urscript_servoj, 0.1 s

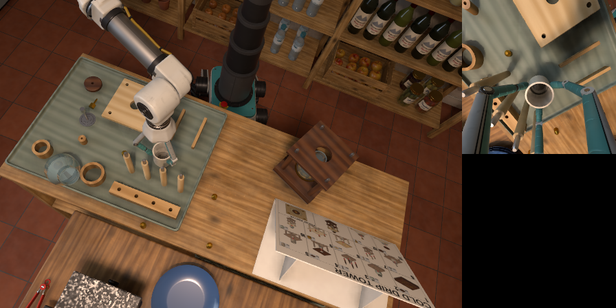R joints 72 55 -94 103 75 -74 -46, 552 -301 86, 0 1 -100, -12 99 1, 54, tips 0 -32 200, 29 17 200, -29 17 200. Torso joints 454. Base. Camera 952 -238 1037, -39 14 -91, 1 99 15
servoj([1.2630, 0.9547, -1.6433, 1.7907, 1.3133, -1.2916, -0.8102])
rq_move(177)
set_thumb([0.000, -0.032, 0.200])
set_index([0.029, 0.017, 0.200])
set_middle([-0.029, 0.017, 0.200])
set_torso([0.454])
set_base([0.000, 0.000, 0.0000])

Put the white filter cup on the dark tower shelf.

servoj([1.2731, 0.9610, -1.6378, 1.8006, 1.3211, -1.3044, -0.8100])
rq_move(198)
set_thumb([0.000, -0.019, 0.197])
set_index([0.014, 0.007, 0.197])
set_middle([-0.015, 0.007, 0.197])
set_base([0.000, 0.000, 0.0001])
